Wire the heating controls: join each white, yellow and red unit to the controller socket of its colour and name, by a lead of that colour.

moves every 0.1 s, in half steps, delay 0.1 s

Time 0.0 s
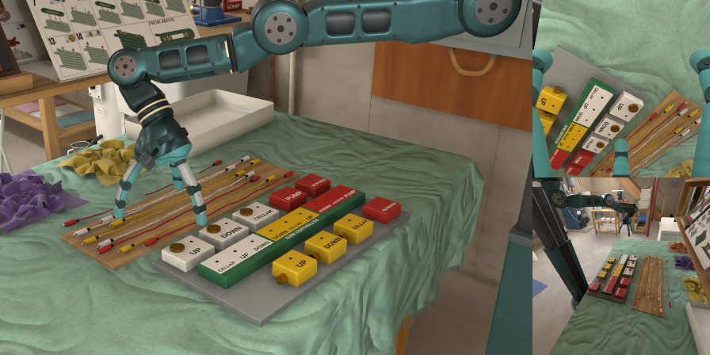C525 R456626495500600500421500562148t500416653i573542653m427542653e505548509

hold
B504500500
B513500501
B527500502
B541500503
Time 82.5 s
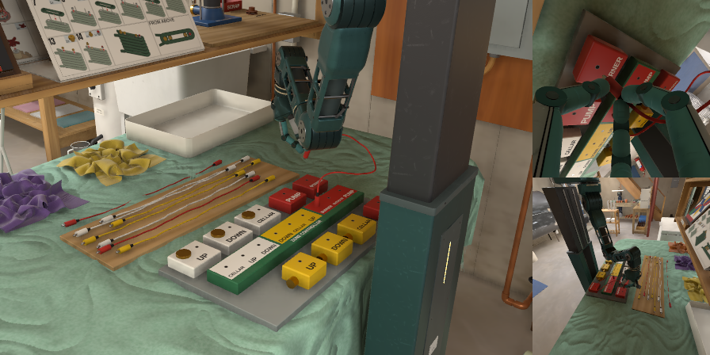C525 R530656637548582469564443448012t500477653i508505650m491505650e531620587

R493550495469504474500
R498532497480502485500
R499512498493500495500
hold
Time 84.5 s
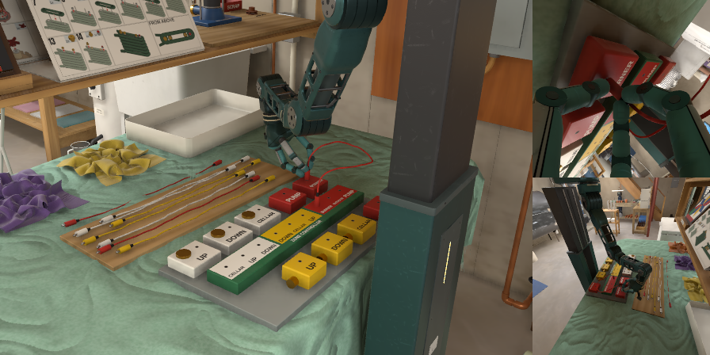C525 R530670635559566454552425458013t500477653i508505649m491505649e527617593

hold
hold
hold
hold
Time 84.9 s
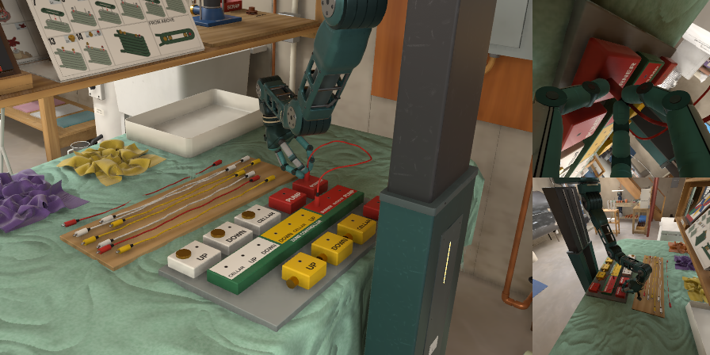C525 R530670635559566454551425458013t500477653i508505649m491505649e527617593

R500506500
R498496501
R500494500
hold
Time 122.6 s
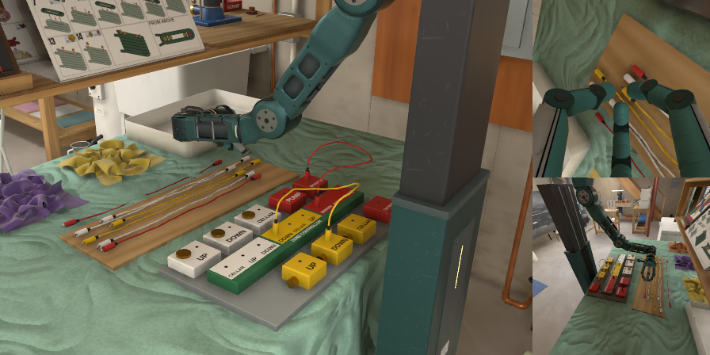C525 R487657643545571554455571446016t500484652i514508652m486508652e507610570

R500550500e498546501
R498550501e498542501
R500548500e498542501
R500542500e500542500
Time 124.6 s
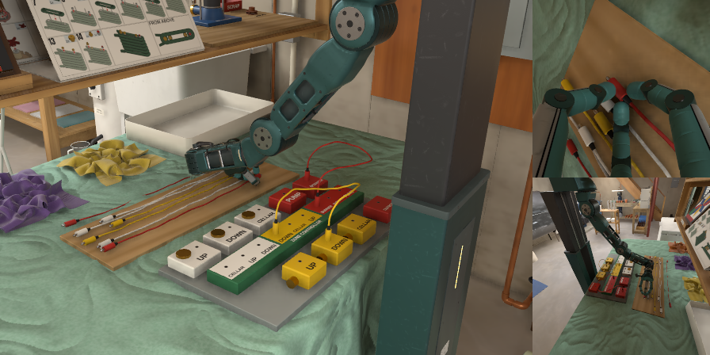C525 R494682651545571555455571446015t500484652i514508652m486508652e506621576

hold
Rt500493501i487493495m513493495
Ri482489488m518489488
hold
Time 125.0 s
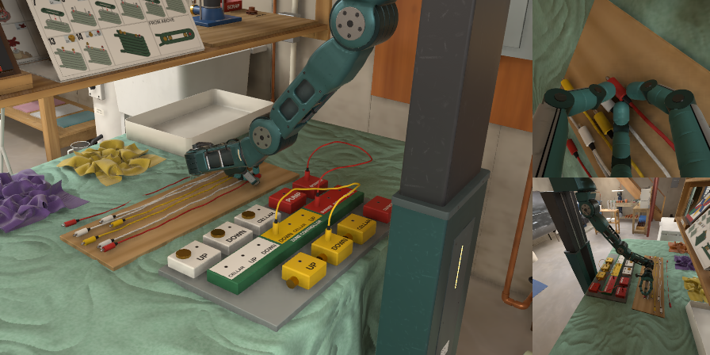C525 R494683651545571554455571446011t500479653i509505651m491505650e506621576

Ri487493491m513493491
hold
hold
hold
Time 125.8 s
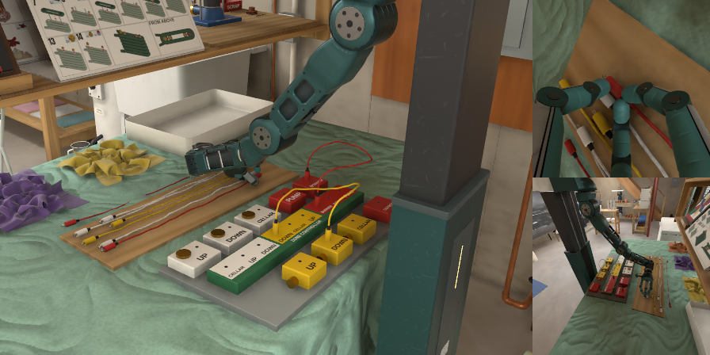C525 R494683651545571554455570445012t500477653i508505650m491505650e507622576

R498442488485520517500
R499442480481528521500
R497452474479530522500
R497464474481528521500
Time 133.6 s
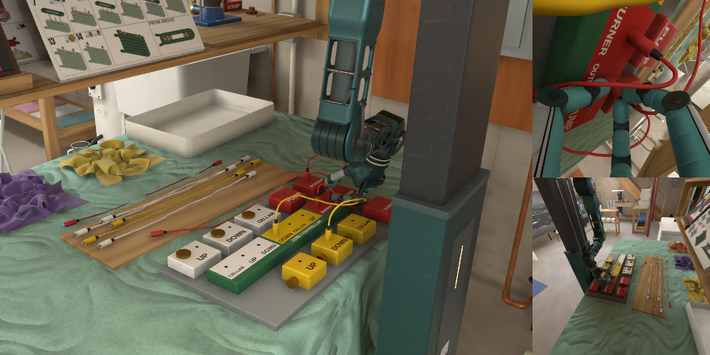C525 R546670606438562549452421539012t500477653i508505649m491505649e536606531

R500500500t500505499i509505503m491505503
R500502500i511506504m490506504
R500502500i512507504m489506504
R503498498t500501500i509505503m495503502
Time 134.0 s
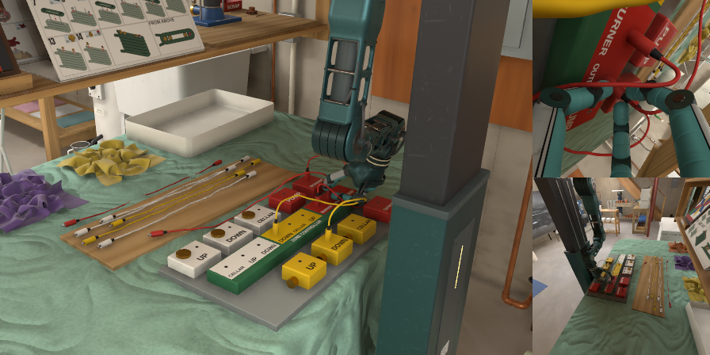C525 R546670606438562549452421539021t500482652i516509653m483510653e537606531

R518478488i506503502m501500500
R537452479504498499500i503502501
R550426476510494497500t500502499i495497498m505497498
R554408478515490496500t500501500i495497498m501499499
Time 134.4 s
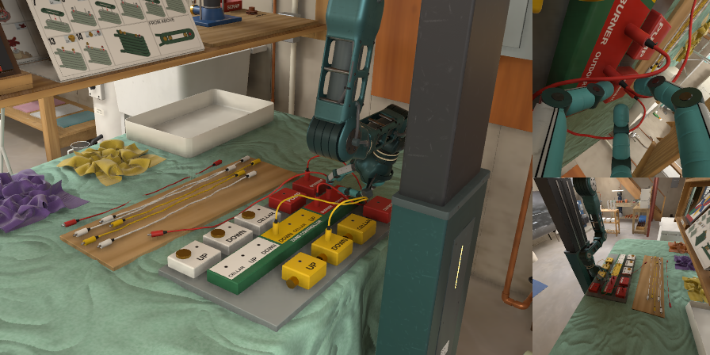C525 R552661602438561550451421536024t500482652i521512654m484509653e533606532

R555396482519484492500t500500501
R550392486523478487500t500499501
R544394488526472482500
R537406489525472480500
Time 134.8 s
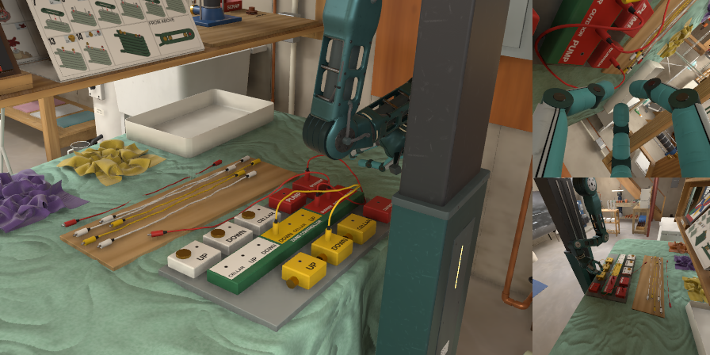C525 R562639598436559550440422516020t500482653i517510652m484509652e534607538

R522442493514480486500
R509476498
hold
R498500501
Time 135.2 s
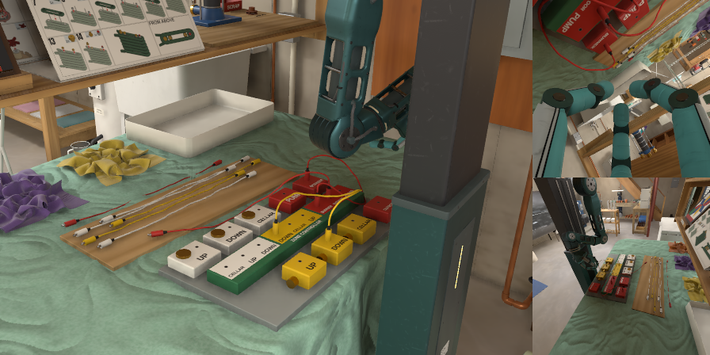C525 R565631597436560548434425505021t500482653i516510652m484509652e537608541

hold
hold
hold
hold
R474488505495488484500t500502499i498499500m502499500
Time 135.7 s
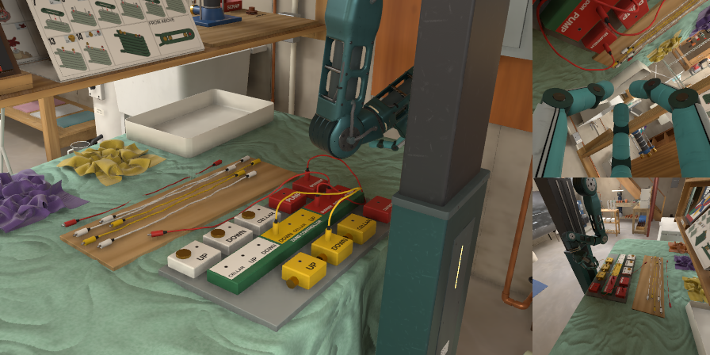C525 R565632597436560548434425505021t500482653i516510652m484509652e537608541

R443476512490476472500t500505498i495497498m505497498
R410472518496482482500t500502499i499499500m501500500
R391476520503498508500t500503499i496498498m504498498
R387480518508512532500t500508497i490494495m509495495
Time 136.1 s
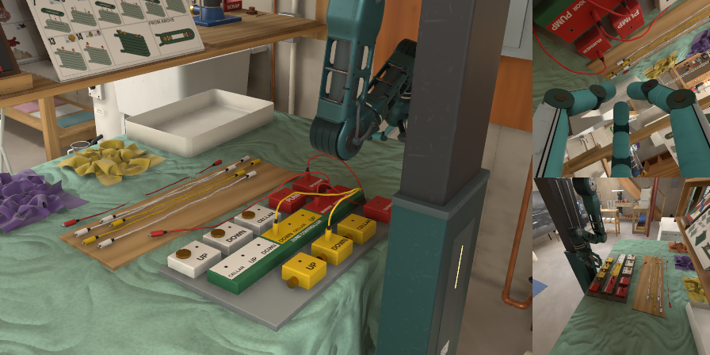C525 R552628600439569539426433500014t500485651i514508651m487508651e535606532

R396482516504520548500t500501500i499499500m501500500
R407486512499524554500t500503499i495497498m505497498
R415490511492522555500t500494503i506504504m494503504
R421496509487520554500
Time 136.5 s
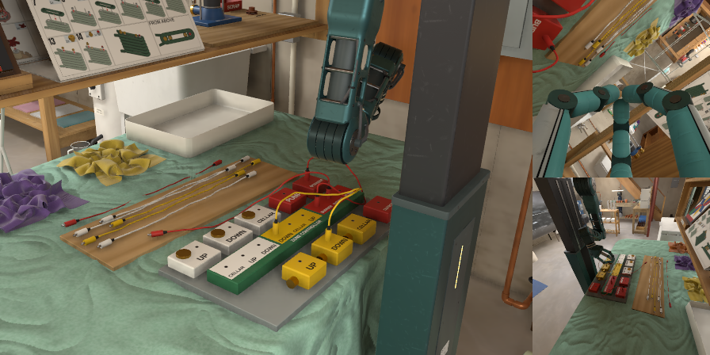C525 R531624603427547549450414508005t500488650i509505650m491505649e534604522

R424500507481518553500
R428502503475516553500
R433506502471514551500
R436512500466514547500
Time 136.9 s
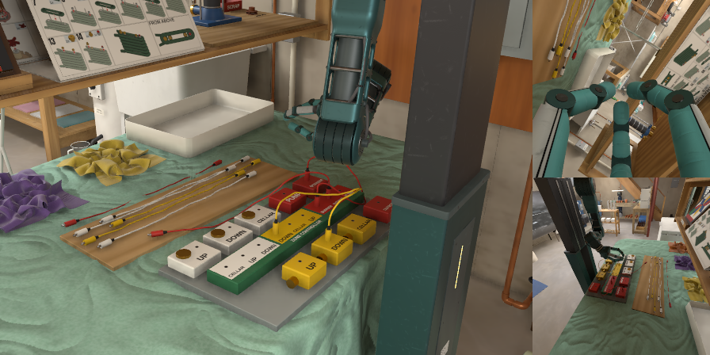C525 R515623605419526553486404525015t500484653i514508653m487508652e537603517

R438516498462512543500
R441520496458508541500
R441524496456506538500
R442528495452506533500
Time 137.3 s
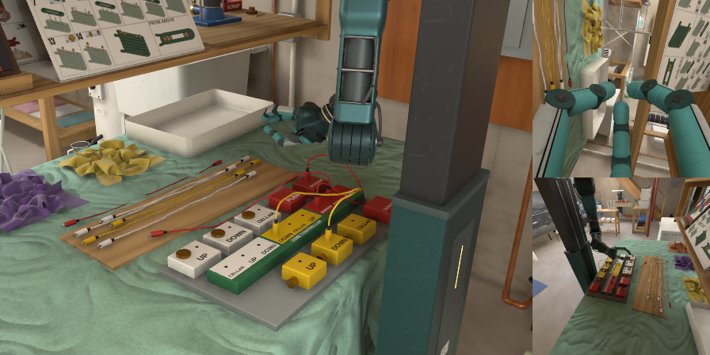C525 R502626604417516554516415550016t500484653i514508653m486508652e543603517

R444530491448504528500
R446532487447504524500
R445532485446504519500
R446532484446504515500
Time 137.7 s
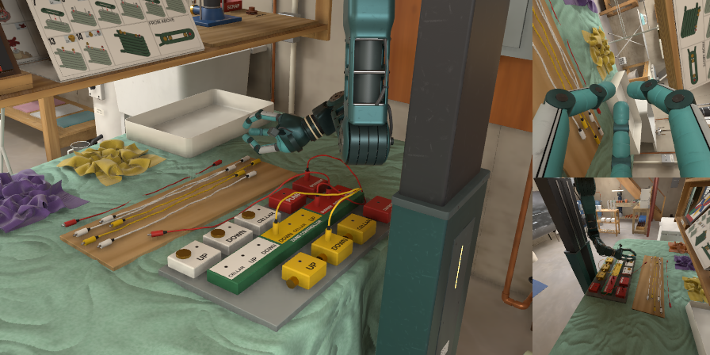C525 R490633602416519551532443575016t500484653i514508653m486508652e549605521

R448534480443504512500
R451534477443504509500
R453534473444504506500
R455532472444506503500
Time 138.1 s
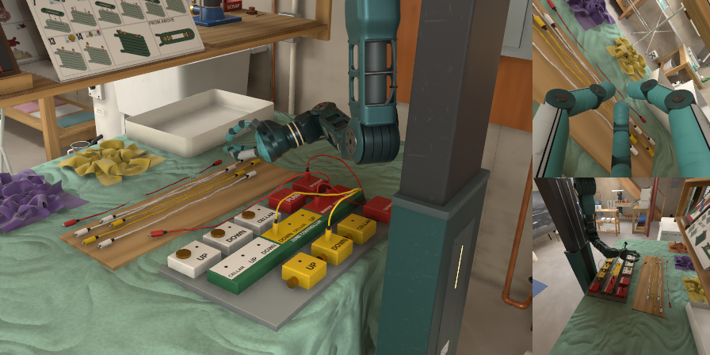C525 R478641597415533542539484591016t500484653i514508653m486508652e553606527

R458534469443506502500
R460534468443506499500
R460534468443506496500
R461534470445504495500
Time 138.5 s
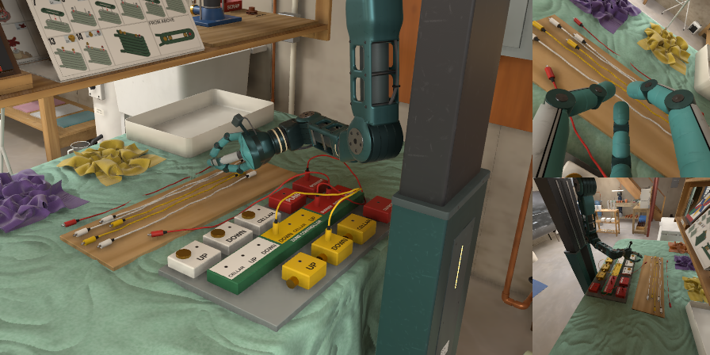C525 R469648590418548530544521587016t500484653i514508653m486508652e555607532

R462532471444504493500
R464534470443504492500
R464534470444506491500
R465536475446506489500
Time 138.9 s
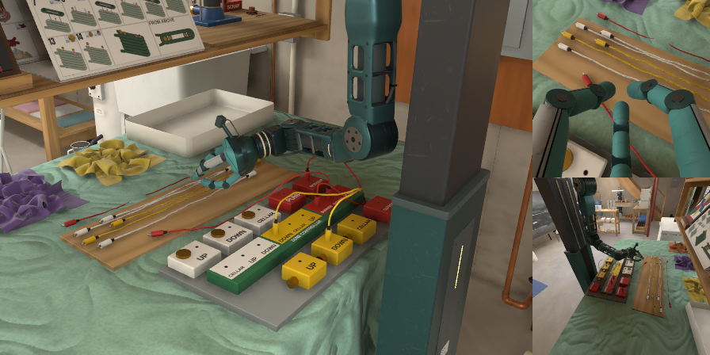C525 R462655584421559512548548573016t500484653i514508653m486508652e552608539

R464536477446506487500
R468538482446506484500
R470540485445506482500
R474542490447508481500
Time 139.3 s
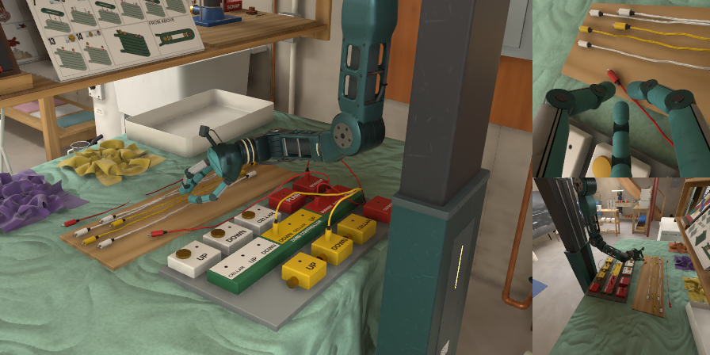C525 R455663579427568491557567548016t500484653i514508653m486508652e545608548

R478540495454510480500
R488524497472508487500
R496508498
R502500499499500498500
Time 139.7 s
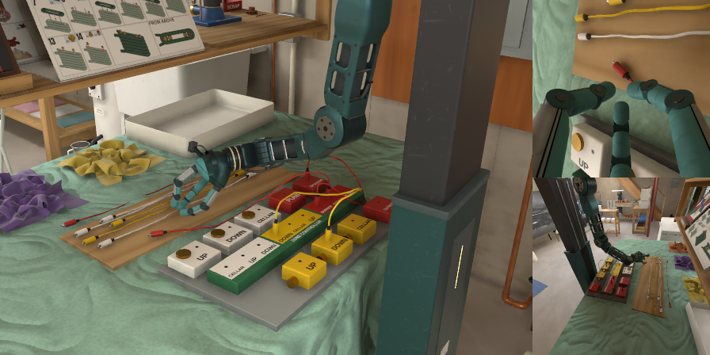C525 R451670577434571475566571525016t500484653i514508653m486508652e540608554

hold
hold
hold
R500506500
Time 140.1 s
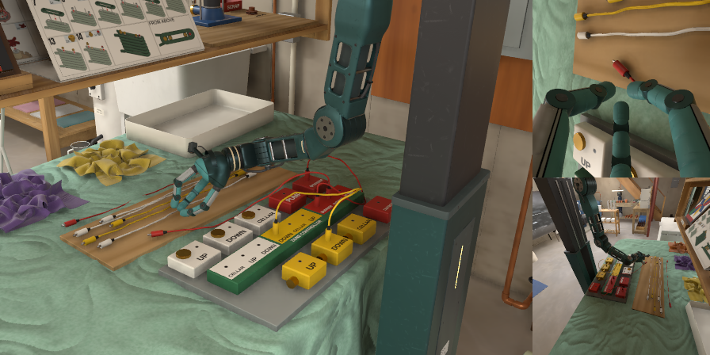C525 R452670577434571475566570525016t500484653i514508653m486508652e540608554

R500514500e498512501
R500516500e500518500
hold
hold
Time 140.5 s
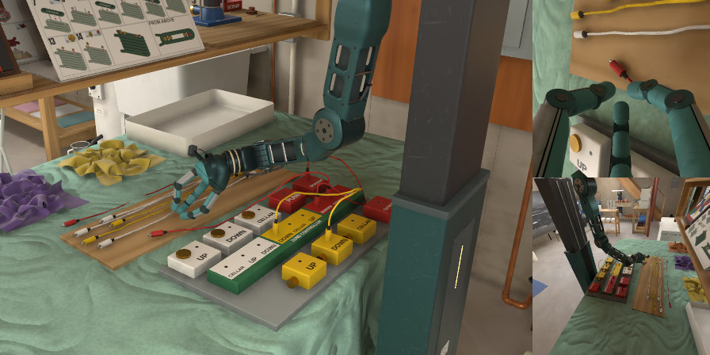C525 R452672577434571475566570525016t500484653i514508653m486508652e540610554

hold
hold
R481518492
R463534486498500501500
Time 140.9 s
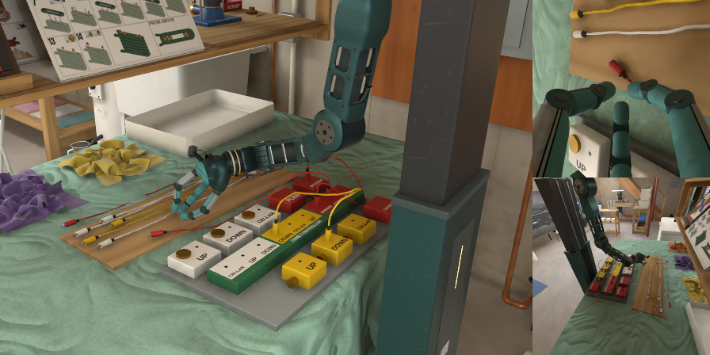C525 R450673576434571475566571525016t500484653i514508653m486508652e539610555

R456540484
R462536487
R471532490
R484524492
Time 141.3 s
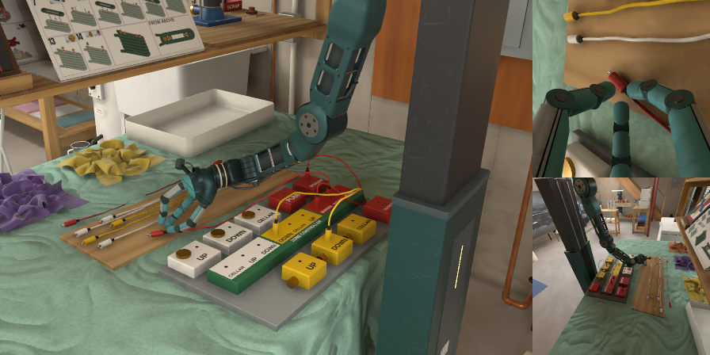C525 R442681574434570475566571525016t500484653i514508653m486508652e529607562

R492514496
hold
hold
hold
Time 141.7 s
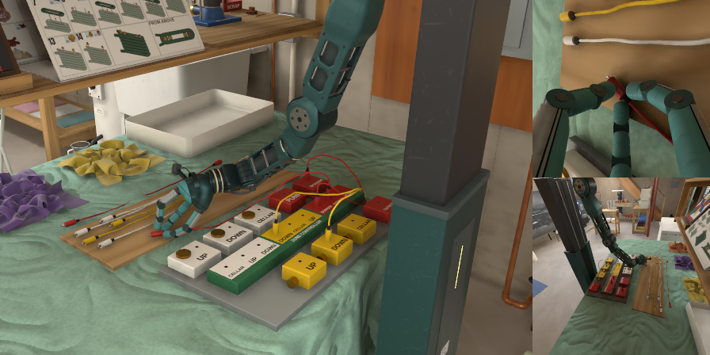C525 R441682573433570475566571525015t500484653i513508652m487508652e526606564

Rt500493500i482490489m518490489
Ri482489488m518489488
hold
Ri487493491m513493491
Ri487493491
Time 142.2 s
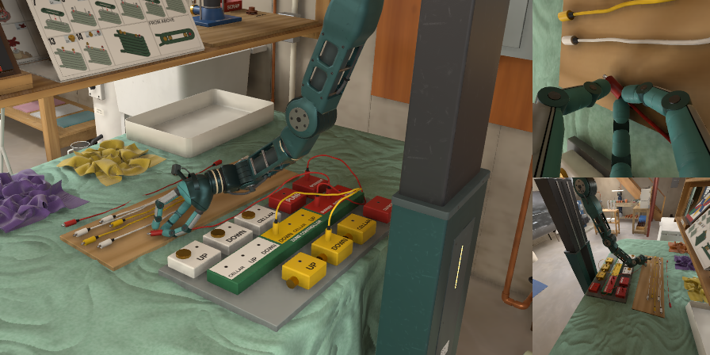C525 R441683573434571475566571525012t500477653i509505650m492505649e526606564

hold
hold
hold
hold
R503478500500506500500
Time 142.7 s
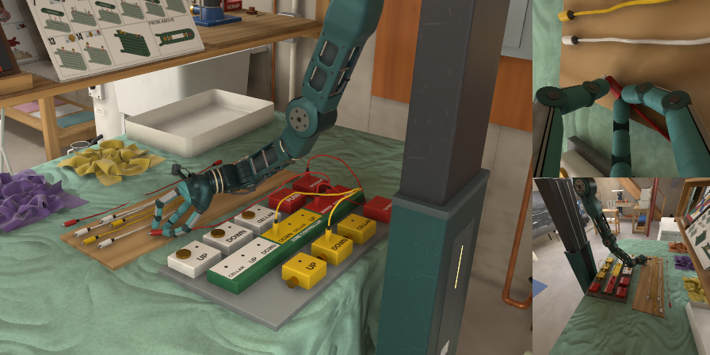C525 R441683573434570475566571525012t500477653i508505650m492505649e526606564

R507454502500514500500
R514438502500528500500
R521434504501540502500
R531438506501548502500
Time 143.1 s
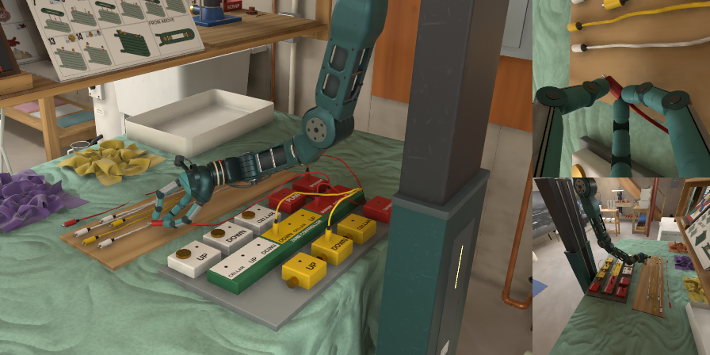C525 R443674574431571484569570515012t500477653i508505650m492505649e542610550

R531450511501548502500
R522472508500532503500
R509490505
R500498503500504500500
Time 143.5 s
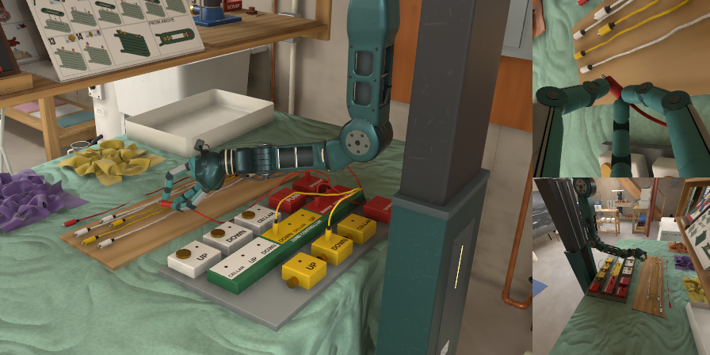C525 R449665576429570503570571496012t500477653i508505649m492505649e553610542

hold
hold
R516482510522492505500
R532464521544484511500
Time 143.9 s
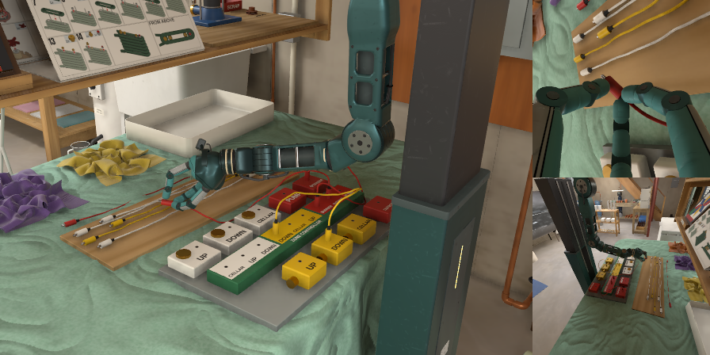C525 R449665576429570504570571497012t500477653i508505649m492505649e554610542

R541460529556484509500
R543466535556486507500
R541472542557488504500
R536474545558490502500
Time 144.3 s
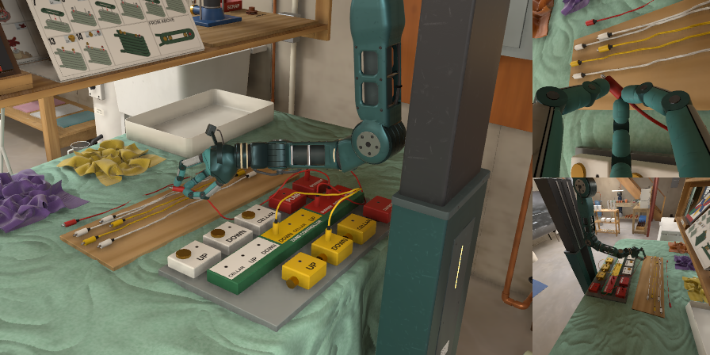C525 R457657583424561522565569533012t500477653i508505649m492505649e559609536

R536476548557490501500
R537476550558492500500
R543478551557494498500
R547476550559494497500
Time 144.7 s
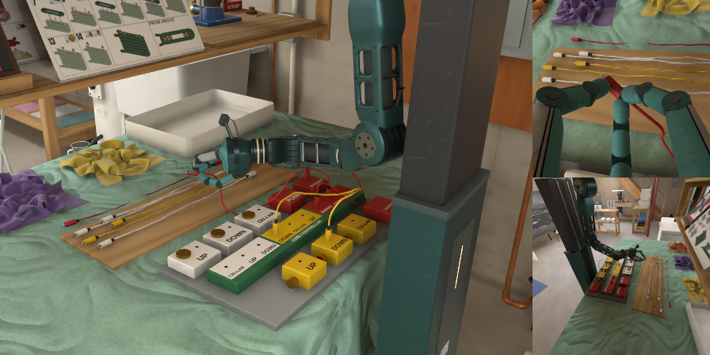C525 R465652593422547540561549562012t500477653i508505649m492505649e557609532

R554474549557498495500
R558474548558500492500
R563472544558504490500
R568468543557508488500
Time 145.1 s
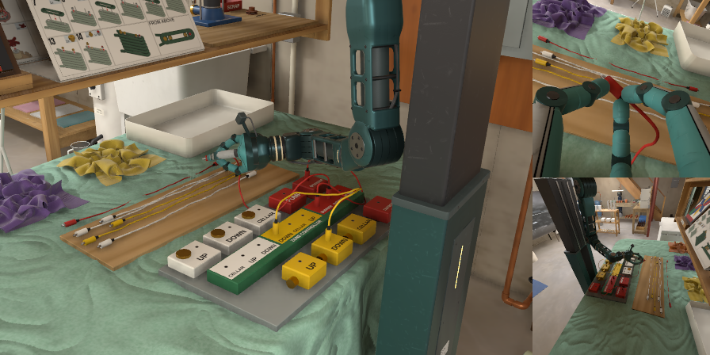C525 R476646604422531555561517577012t500477653i508505649m492505649e553608527

R571466535554510485500
R574466528554512481500
R572466520553516476500
R570464511551518475500
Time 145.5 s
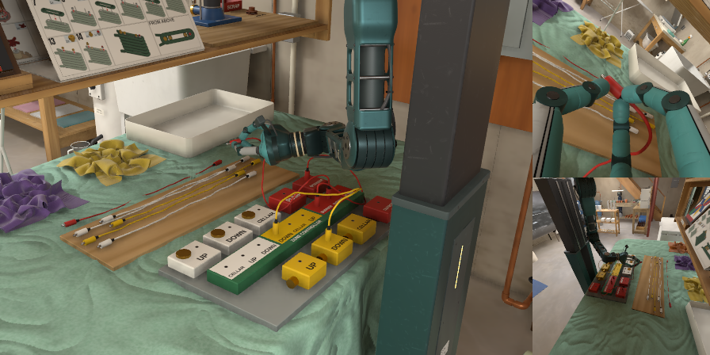C525 R492638611429515569566479572012t500477653i508505649m492505649e548606520

R568462502549518472500
R564462498545516467500
R561462493543516464500
R557460491541516462500
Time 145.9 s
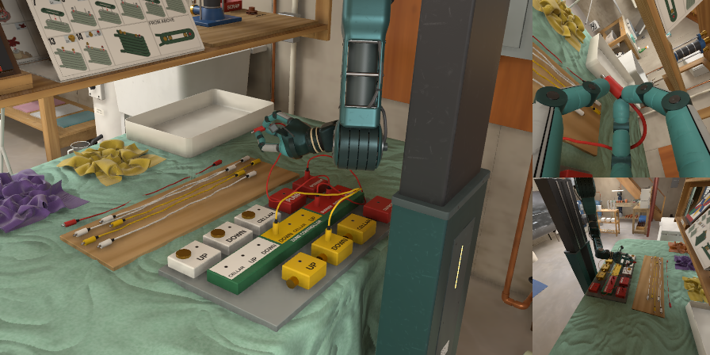C525 R508629612441503581563439548012t500477653i508505649m492505649e539602510

R552460492539516459500
R550462496535514457500
R550464502532512454500
R552466507530510451500
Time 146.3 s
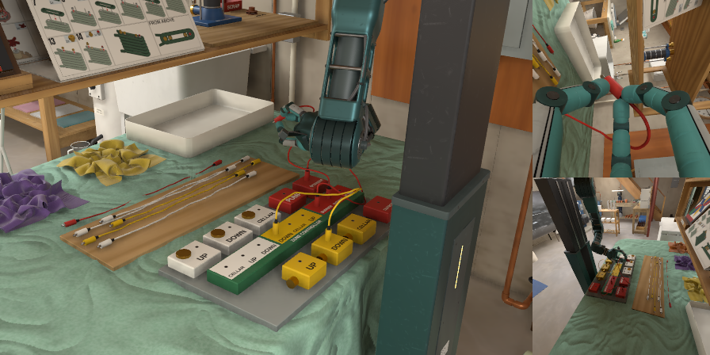C525 R519621611449498586543413523012t500477653i508505649m492505649e528598506

R553470512526508449500
R554474513523508449500
R556480512522504447500
R557484511518502445500
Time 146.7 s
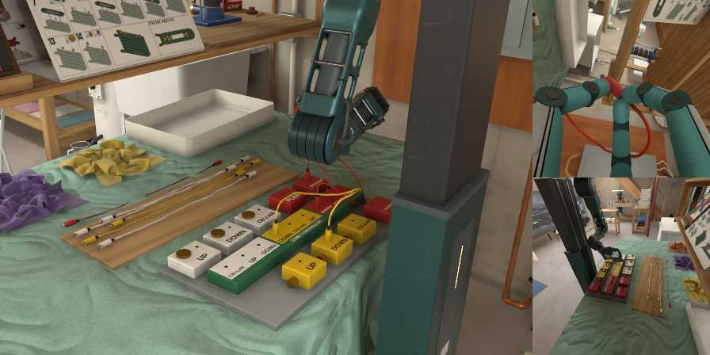C525 R530616613452501588507400505012t500477653i508505649m492505649e521598509

R559490510514500443500
R557494508508498443500
R556500507505494442500
R557506504501490443500
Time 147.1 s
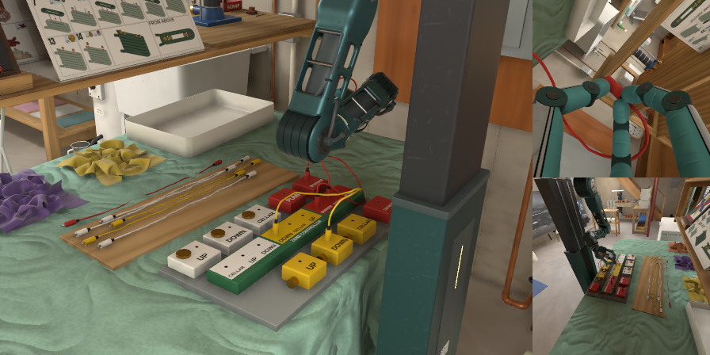C525 R542615615454515587466406498012t500477653i508505649m492505649e519600515

R555512502497488444500
R553518499493484447500
R550526496489480447500
R551532493486476450500
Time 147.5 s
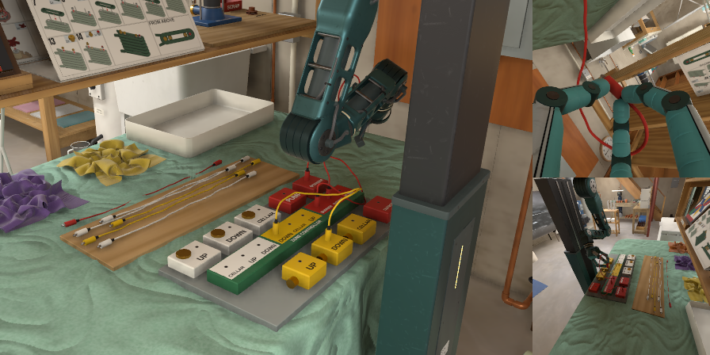C525 R552618614453534582437423496012t500477653i508505649m492505649e523604523

R547538491481472454500
R544544488476468457500
R541548488473464463500
R538554487470462468500
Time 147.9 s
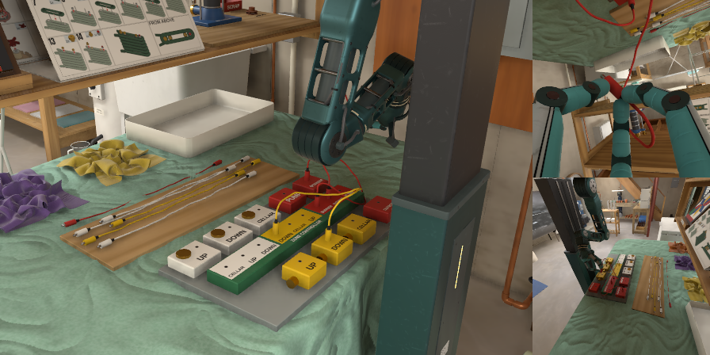C525 R561627612453560565417446489012t500477653i508505649m492505649e531608531

R537558486466460476500
R538562483464458483500
R538564483464458493500
R535564483460458501500
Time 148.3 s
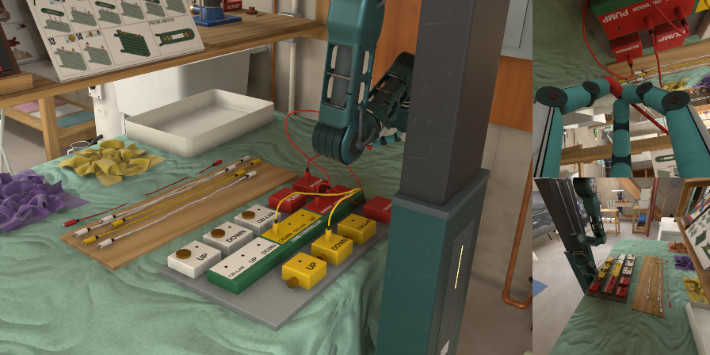C525 R569640607449579533414455476012t500477653i508505649m492505649e542610541

R533562484461460508500
R530558486460460514500
R524558491462462520500
R516556495462462523500
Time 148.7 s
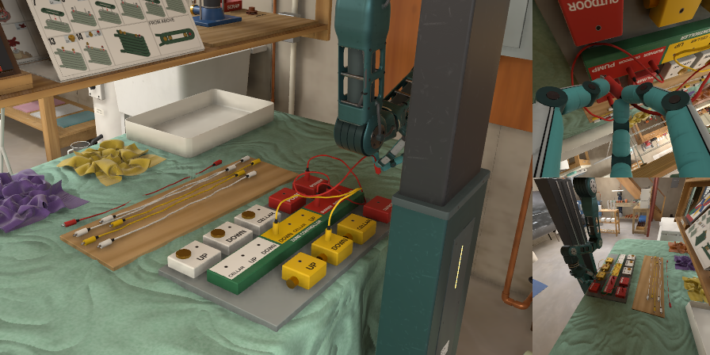C525 R576653603438578493427440467012t500477653i508505649m492505649e556610556

R510556497463464524500
R506550501467466523500
R502532499480478516500
R499512498
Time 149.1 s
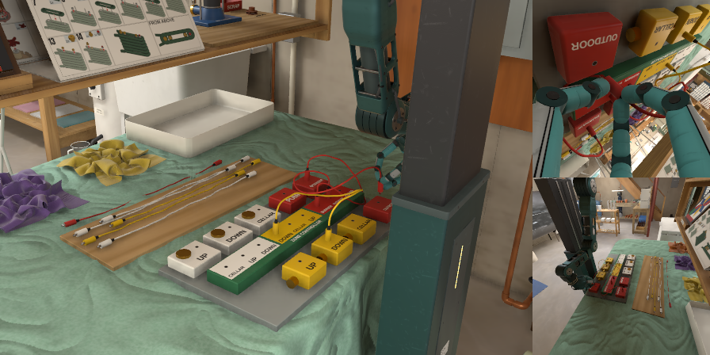C525 R577663602432561459448420468012t500477653i508505649m492505649e567605570

hold
hold
hold
hold
